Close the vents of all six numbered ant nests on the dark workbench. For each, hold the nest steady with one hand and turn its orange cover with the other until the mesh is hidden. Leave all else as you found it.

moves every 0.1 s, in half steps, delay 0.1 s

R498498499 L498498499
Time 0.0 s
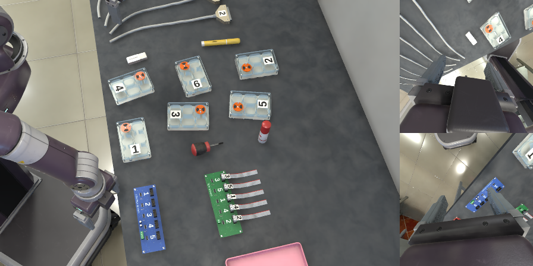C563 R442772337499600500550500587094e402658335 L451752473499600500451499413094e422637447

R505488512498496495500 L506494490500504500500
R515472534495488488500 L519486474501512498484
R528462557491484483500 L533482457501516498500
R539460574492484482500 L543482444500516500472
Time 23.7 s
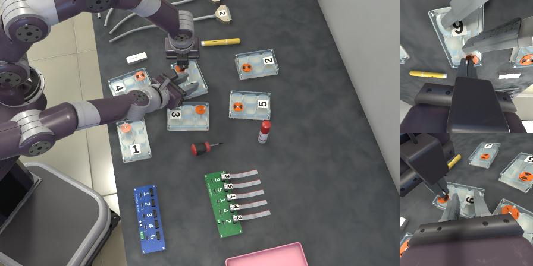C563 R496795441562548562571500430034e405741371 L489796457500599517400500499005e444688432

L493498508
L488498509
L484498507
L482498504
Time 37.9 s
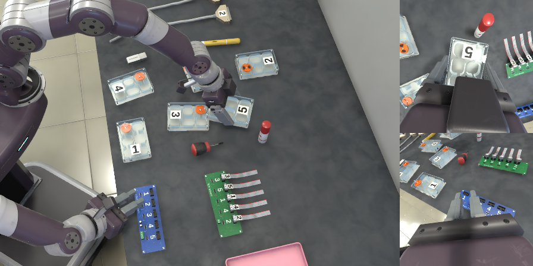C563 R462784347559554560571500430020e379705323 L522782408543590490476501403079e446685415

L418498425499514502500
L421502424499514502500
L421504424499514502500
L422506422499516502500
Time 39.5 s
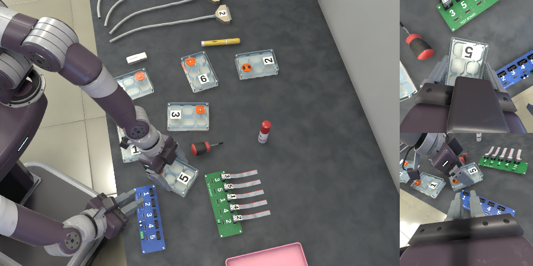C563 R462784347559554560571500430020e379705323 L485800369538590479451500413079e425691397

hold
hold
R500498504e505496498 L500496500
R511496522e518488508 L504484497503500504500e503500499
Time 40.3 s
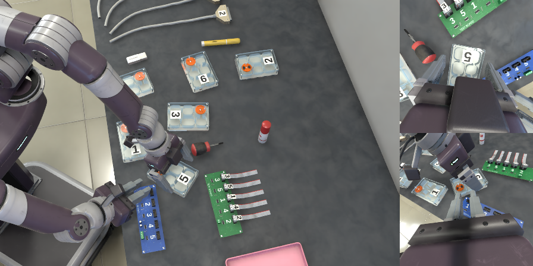C563 R467783355559554560571500430020e382704326 L488795367532593481450500413094e428687395

R520496543 L516486488508500511500
R527502554 L522488485508500514500
R538510572 L529488482512500520500
R536518566 L527490485511500518500
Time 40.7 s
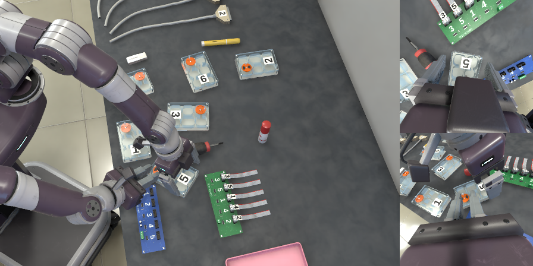C563 R473784366559554560571500430020e386705330 L493793364522597487451500413094e434687392

R525522546 L516494493507500508500
R510514524 L503496495503500504500
hold
R496498500
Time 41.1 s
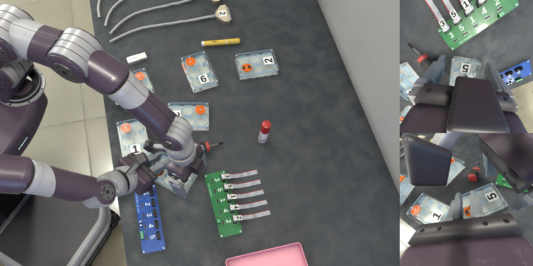C563 R478788375559555560571500430020e391711336 L496792363515599492451500413094e439690389

hold
hold
R497510498 L498516499
R490524497 L495538497
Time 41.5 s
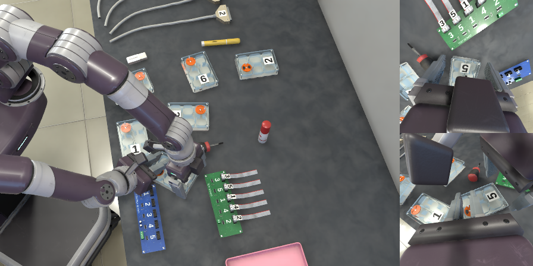C563 R477788375559554560571500430020e391711336 L496792363515599491451500413094e439690389

R490528497 L493542496
R497518498502502501500 L495526497499500497500
R496508500 L496512500
R496500500500500500500
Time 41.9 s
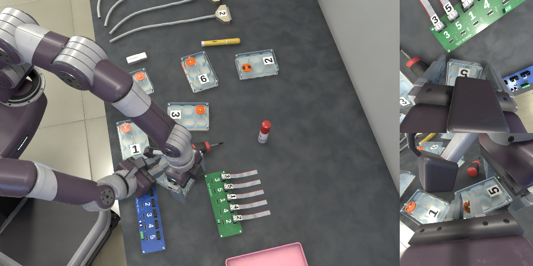C563 R476794375559554560571501429020e391715336 L495800362515598491451500413094e441695388

hold
R498498499500500500486 L498498499500500500478
hold
hold
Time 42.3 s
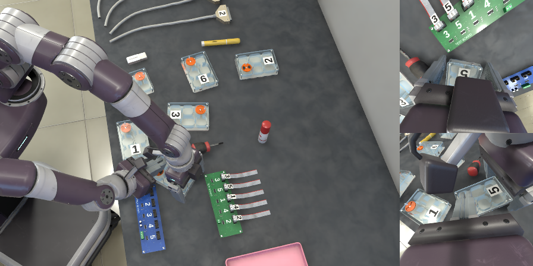C563 R476794375559554560571501429004e391715336 L495800362515598491451500413079e441695388

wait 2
R493498501
R485498503 L497496501500500500490
R479498500
R480498495
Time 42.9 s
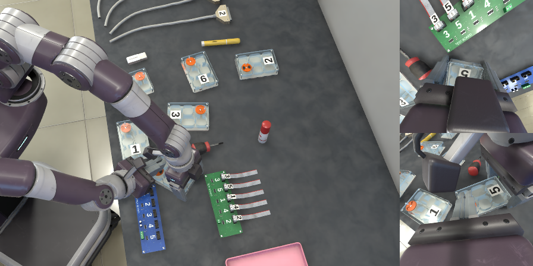C563 R475794375559554560571501429004e390714336 L495800362516598491451500413079e440695388

R483498490 L500498500
R485500485
R491498488e503490495 Le503504499
R495498493500500500520e506492497
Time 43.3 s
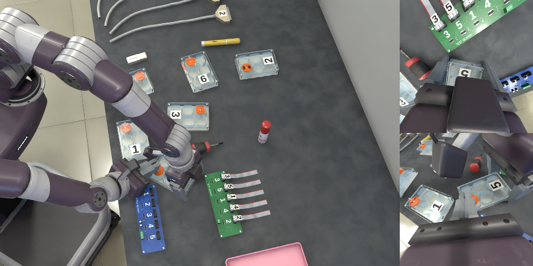C563 R472794373559554560571501429004e388713335 L496800362516598491451500413079e441695388

R497498496e507494499 Le502504501
R497500501 L497498501500504500515
hold
hold
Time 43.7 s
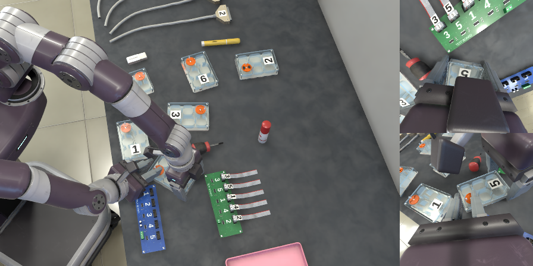C563 R472794372559554560571501429024e389712335 L496800362515598491450500413093e440695388

hold
R497480498
R495464493498502499500
R486456472 L495498502
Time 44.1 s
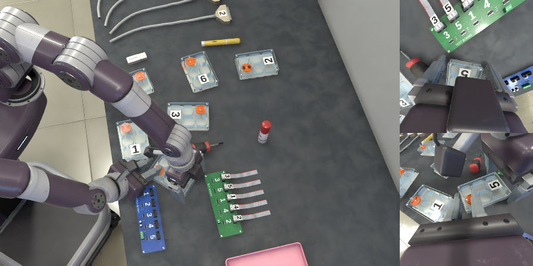C563 R472791372559554559571500429024e389711335 L496800362515598491450500413094e441695388

R476456448 L491498504497500496500
R467468431500498500500 L482496508494500490500
R465480423 L471496516491502483500
R466490426 L461496521488502477500
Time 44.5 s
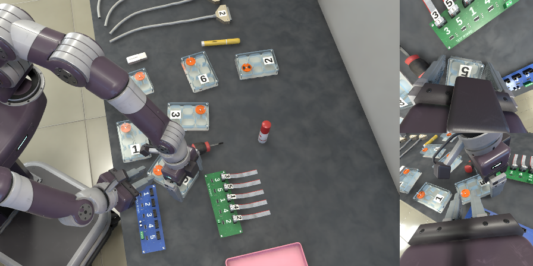C563 R467784360560554559570500429024e384703330 L493800364520597488450500414094e439694389

R468496434e499482465 L456496526484502475500
R476500452500498500500e501488473 L464496523487502479500e460502526
R484500471 L476498519492502486500
R494500485 L487500511497500494500
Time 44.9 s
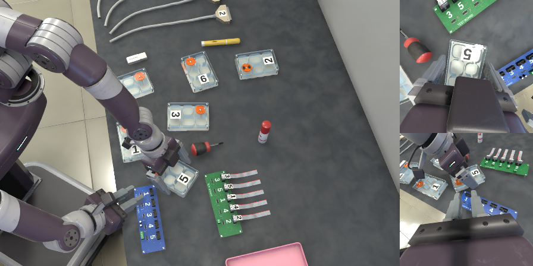C563 R461783348560554560571499430024e382699323 L485800368536591479449500414094e428690395

hold
hold
L498500499500500500474
hold
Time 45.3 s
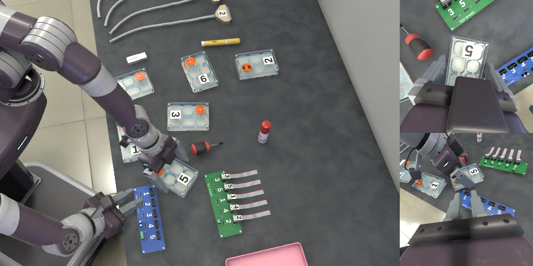C563 R461783347559554560571500430024e382699322 L484800369537590478448500414088e424692397

hold
hold
L497496501
Re500498500 L497484501e484500507
L498466499
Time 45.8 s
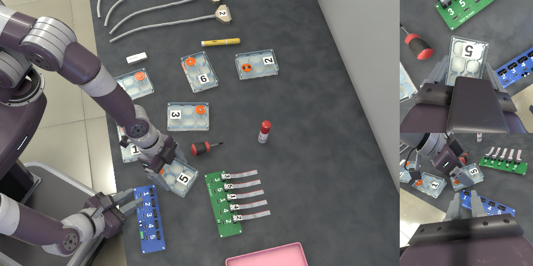C563 R461783347559554560571500430024e382699322 L484800369537590478449500414079e424692398

L497440501
L500424504
L518440521500494500500
R498498499 L537466544500488500500
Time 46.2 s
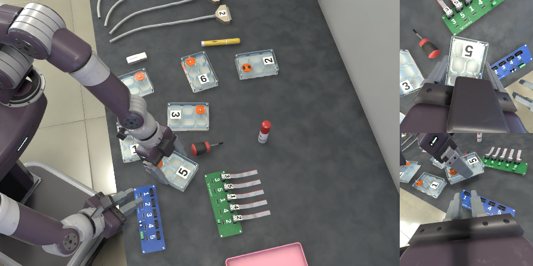C563 R461783347559554560571500430024e382699322 L485787370538590478449500414079e421684399

L556480563500484500500
L568482575501482498500
L573486578501482498500
L573488578501484498500
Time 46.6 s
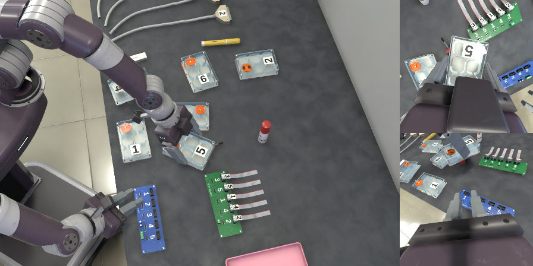C563 R461783347559554560571500430024e382699322 L497783384539590482459499409079e425682404

L573490578501484498500
L574494576501484498500
L575496574501484498500
L577498575501486498500
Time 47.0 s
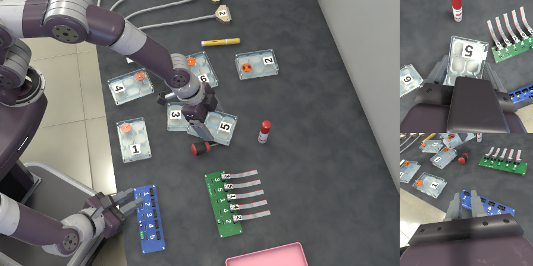C563 R461783347559554560571500430024e382699322 L513783400541590486470499405079e435685410

L578500573501484498500
L576502570501482498500
L574506564502482497500
L569510557502482497500
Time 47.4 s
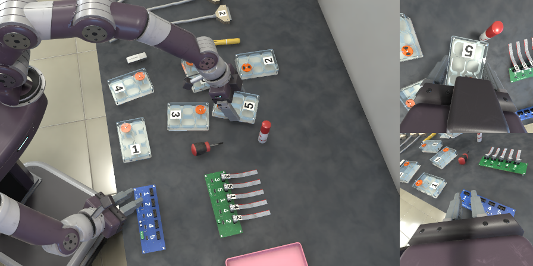C563 R461783347559554559571500430024e382699322 L530784416542591492481499402079e445693416

L553514541501482498500
L536520525499482497500
L519540511
L505558503
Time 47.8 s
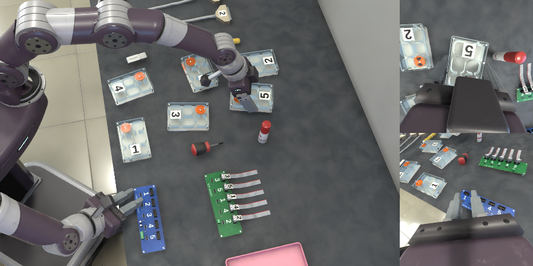C563 R461783347559554559571500430024e382699322 L540789424543590497494499400079e453703420

L498554499
L497538498501500498500
L497520498
L498508499501500498515
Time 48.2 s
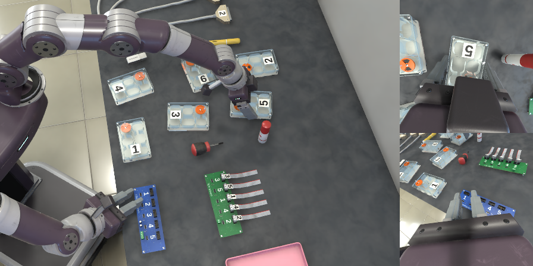C563 R461783347559554560571500430024e382699322 L541800424543590497494500400079e456711420

hold
hold
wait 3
L497464498
L497434501500498500500
